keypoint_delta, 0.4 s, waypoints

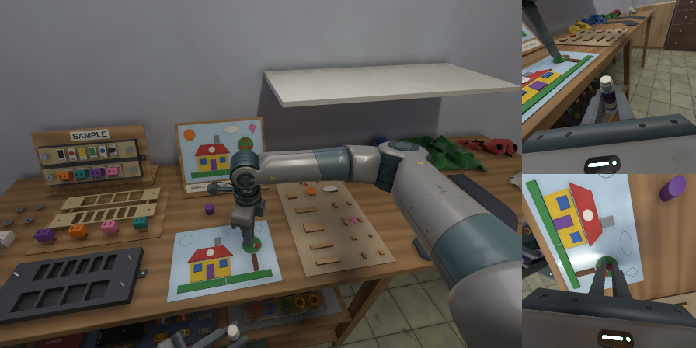R -36 576 404, 0 100 -1, 22 1 98, 14. L -56 631 174, 70 42 58, 64 0 -77, 27. Base. Head -12 39. Camera 1406, 0 63 78, 100 0 0

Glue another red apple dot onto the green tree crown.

R502501511501501506499501497 L500500500484499520517499480 B500500500
